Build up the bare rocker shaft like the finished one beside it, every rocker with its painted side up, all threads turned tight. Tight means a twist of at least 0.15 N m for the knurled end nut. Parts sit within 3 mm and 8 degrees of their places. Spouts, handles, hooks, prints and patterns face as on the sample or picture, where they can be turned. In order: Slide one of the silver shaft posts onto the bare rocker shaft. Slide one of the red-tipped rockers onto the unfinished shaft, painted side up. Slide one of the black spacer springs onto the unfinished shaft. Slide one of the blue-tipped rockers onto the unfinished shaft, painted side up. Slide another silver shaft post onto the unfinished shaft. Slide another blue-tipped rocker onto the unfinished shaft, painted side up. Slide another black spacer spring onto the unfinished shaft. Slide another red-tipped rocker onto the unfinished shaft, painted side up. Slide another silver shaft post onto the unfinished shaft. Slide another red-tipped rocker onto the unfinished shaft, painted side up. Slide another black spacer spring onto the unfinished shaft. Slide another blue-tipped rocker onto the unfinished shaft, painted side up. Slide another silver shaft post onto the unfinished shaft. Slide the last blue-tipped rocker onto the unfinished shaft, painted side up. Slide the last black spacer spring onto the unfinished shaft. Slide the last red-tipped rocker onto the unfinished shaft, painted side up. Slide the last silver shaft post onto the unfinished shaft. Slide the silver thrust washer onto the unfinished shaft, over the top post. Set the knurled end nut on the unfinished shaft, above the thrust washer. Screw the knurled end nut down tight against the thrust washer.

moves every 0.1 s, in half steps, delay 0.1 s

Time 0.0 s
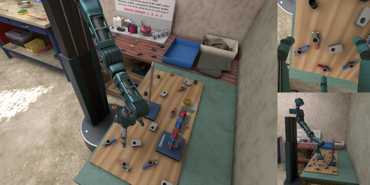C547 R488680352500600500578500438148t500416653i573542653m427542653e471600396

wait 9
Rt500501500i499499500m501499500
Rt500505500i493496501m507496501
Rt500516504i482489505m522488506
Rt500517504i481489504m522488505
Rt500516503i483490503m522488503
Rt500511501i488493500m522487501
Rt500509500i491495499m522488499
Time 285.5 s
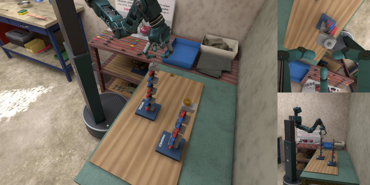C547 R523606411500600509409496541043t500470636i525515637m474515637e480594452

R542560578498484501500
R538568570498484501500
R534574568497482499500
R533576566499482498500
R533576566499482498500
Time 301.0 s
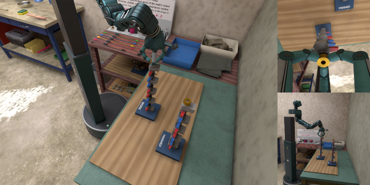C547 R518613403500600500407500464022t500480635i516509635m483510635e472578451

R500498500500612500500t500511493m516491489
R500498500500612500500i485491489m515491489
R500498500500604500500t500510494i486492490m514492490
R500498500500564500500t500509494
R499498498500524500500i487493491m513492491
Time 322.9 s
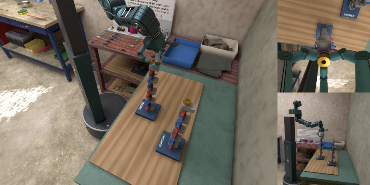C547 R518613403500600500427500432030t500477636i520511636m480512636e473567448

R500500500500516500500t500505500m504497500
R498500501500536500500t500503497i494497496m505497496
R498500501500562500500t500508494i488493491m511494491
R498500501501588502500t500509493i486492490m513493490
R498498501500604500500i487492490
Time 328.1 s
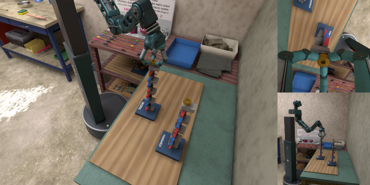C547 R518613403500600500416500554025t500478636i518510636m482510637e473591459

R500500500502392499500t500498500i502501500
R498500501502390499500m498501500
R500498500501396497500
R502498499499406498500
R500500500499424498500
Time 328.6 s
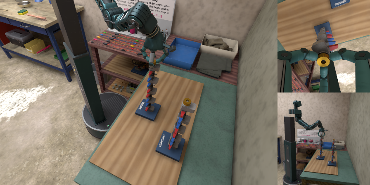C547 R518613403500600501407500462030t500476636i520512636m480512636e472578451

R501500502500458500500
R500500500500486500500
hold
hold
R498500501500504500500t500504500i497498500m503498500
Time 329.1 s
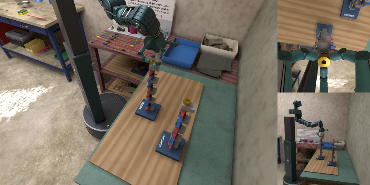C547 R518613403500600500427500432031t500476636i520512636m480512636e473566448

R498500501500510500500t500506500i496498500
R500500500500528500500i496498500m504498500
R500500500500550500500t500502499i496498498m503498498
R498500501500578500500t500507494i488493491m511494492
R497500499500600500500t500513490i481489484m518490485
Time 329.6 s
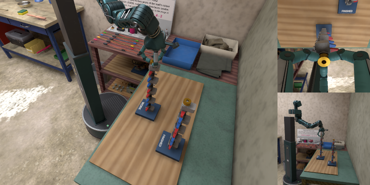C547 R518613403500600500414500449024t500480636i518510637m483510636e472574449

R497500499500610500500t500514490i481489484
R497498499500612500500t500513491i482489485m517490487
R497498499500612500500t500512492i483490486m516491488
R497498499500604500500i484490487m515491489
R497498499500564500500t500511493i485491488m514492490
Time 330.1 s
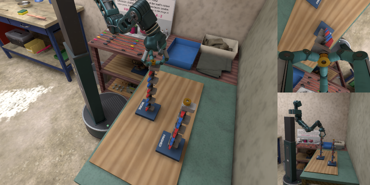C547 R518613403500600500410500544022t500480635i517510635m484509635e472591458

R497498499500524500500
Rt500510493i486491489m513492491
Rt500510494i486492490m512493492
Rt500507496i489494493m509494494
R497498499500498500500t500503499i496498498m503498498
R497498499500490500500t500499500i501500500m499500500
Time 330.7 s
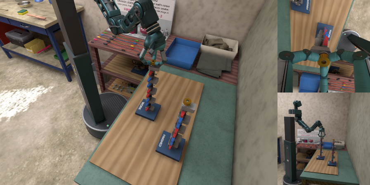C547 R518613403500600500427500568022t500480635i517510636m484509635e474592460

R497498499500470500500t500498500
R498500501500448500500t500498500i502501500m498501500
R498500501500422500500t500498500
R498500501500400500500
R500500500500390500500
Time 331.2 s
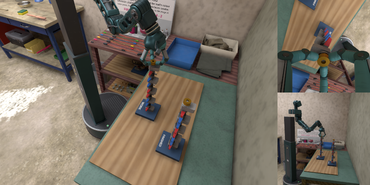C547 R518613403500600500407500537026t500478636i519511636m482511635e472590458

R502500499502390499500
R502498499502400499500
R500498500500408500500i501501500m499501500
R500500500499430498500m499501501
R501500502501464497500
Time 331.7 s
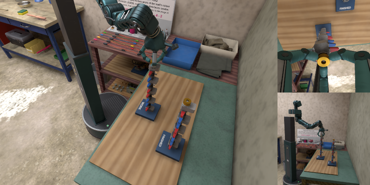C547 R518613403499600500417500445028t500477636i519511636m481511635e473572449

Rm499501501
hold
hold
R500500500500504500500t500505500i496498500m504498500
R500500500500510500500
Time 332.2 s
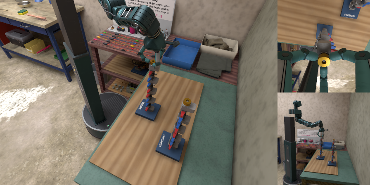C547 R518613403501600501426501432030t500477636i520512636m480512636e473567448

R500500500500528500500i496498500
R497500499501550502500t500502498i496498497m504498497
R497500499501578502500t500508494i488493491m512493491
R497500499498600501500t500514490i481489484m518489484
R496498502498610501500i482490486m517490486
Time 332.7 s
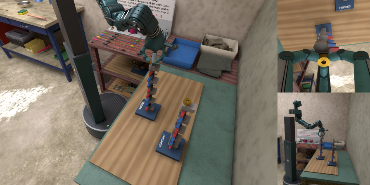C547 R518613403500600501407500464022t500480635i517510636m483510635e472578451

R496498502500612500500t500512492i483490487m516490487
R496498502500612500500t500511493i484491488m515491489
R496498502500604500500i485491489
R498498501500564500500t500510494i486492490m514492490
R498498501500524500500m513492490
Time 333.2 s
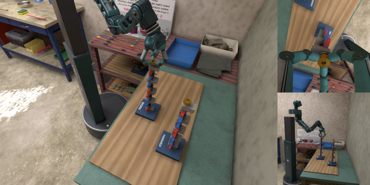C547 R518613403500600501420500560022t500481635i517510635m483510635e473592459

Rt500508495i489493492m511493492
R499498503t500505496i492495494m508495494
Rt500505497i493496495m507496495
R498498501500496500500t500502499i497498499m502499499
R498498501500490500500t500499500i501500500m499500500
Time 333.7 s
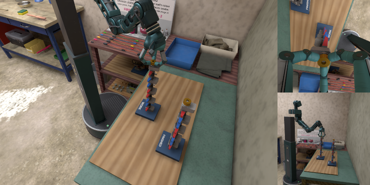C547 R518613403500600500427500568022t500481635i517510635m483510635e474592460

R498498501500472500500
R498498501500450500500t500498500i502501500m499501500
R498500501500422500500t500498500i502501500m498501500
R498500501500400500500
R500498500501390497500
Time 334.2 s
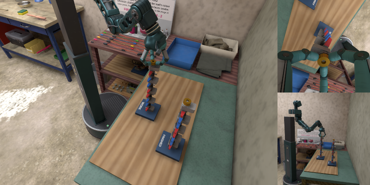C547 R518613403499600500407499536027t500478636i519511636m481511636e472590457

R500500500501392497500
R500500500499400498500
R501500497500408500500
R502498499500430500500i501500500m499500500
R501498502502464499500
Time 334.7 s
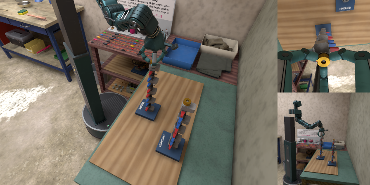C547 R518613403500600500417500445029t500477636i520511636m480511636e473572449

Rt500499501
hold
hold
R498500501500504500500t500505500i496498500m504498500
R498500501500508500500
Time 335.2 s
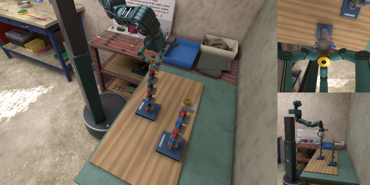C547 R518613403500600501426501432030t500476636i520512636m480512636e474566448

R500500500500526500500t500505500i496498500
R500500500498550501500t500502498i496498497m503498498
R498502501498580501500t500507494i489493491m511494492
R498500501500600500500t500512490i483490486m517490486
R498498501500610500500t500511493i485492490m514492490
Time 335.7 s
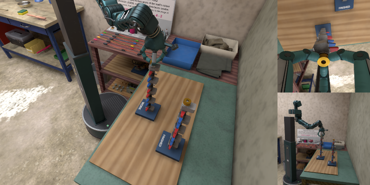C547 R518613403500600500407500464022t500480636i517510635m483510635e472578451

R498498501500612500500t500512493i484491489m515491489
R498498501500612500500
R498498501499604498500t500511493i485491489
R500498500499564498500t500510493i486492490m514492490
R500498500500524500500i487492490m513492490
